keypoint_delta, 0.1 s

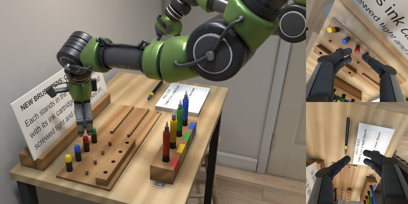R 55 446 1157, 0 100 -1, 100 0 -8, 30, tips 0 -24 145, 12 23 147, -12 23 146. L -181 508 806, 2 100 -8, -27 8 96, 24, tips 0 21 145, 12 -20 147, -12 -20 147. Base. Camera 585, 0 47 88, 100 -1 0

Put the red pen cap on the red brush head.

R500500500496500501505500500t500500500i500501500m500500500 L500512500t500501500i500500500m500500500 B500500500
